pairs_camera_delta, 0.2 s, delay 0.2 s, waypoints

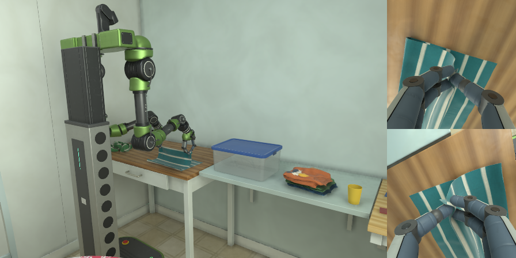R -28 155 1867, 5 97 22, -83 16 -53, 0, tips 0 -6 141, 12 7 143, -12 6 144. L -248 123 2053, 5 98 22, 48 -21 85, 0, tips 0 6 145, 12 -4 147, -12 -5 147. Base. Camera 1400, -2 -98 -20

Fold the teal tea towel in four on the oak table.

R: position x=+31 y=+33 z=+37 rotation rx=-1.2 ry=-0.5 rz=+0.8 grip=+1 thumb thumb_x=+0 thumb_y=+16 thumb_z=-10 index index_x=+0 index_y=-13 index_z=-6 middle middle_x=+0 middle_y=-14 middle_z=-6 | L: position x=+31 y=+33 z=+37 rotation rx=-1.0 ry=-0.2 rz=+0.9 thumb thumb_x=+0 thumb_y=-27 thumb_z=-16 index index_x=+0 index_y=+21 index_z=-11 middle middle_x=+0 middle_y=+22 middle_z=-12 | base forward=+0 left=+1 turn_left=+0.0
